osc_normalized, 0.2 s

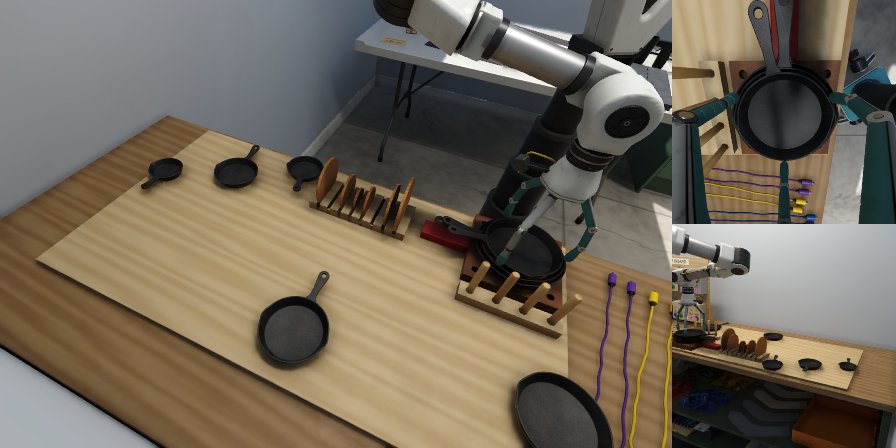R 364 -329 84, 0 0 -100, -40 91 0, 150, tips 0 -81 199, 71 41 199, -70 41 200. Base. Camera 715 -824 596, -66 18 -73, 20 98 6

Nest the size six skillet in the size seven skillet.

[0.003, -0.001, 0.081, 0.000, 0.000, 0.000, -0.86, 0.000, -0.042, 0.001, 0.038, 0.026, 0.000, -0.046, 0.025, 0.001, 0.000, 0.000, 0.000]
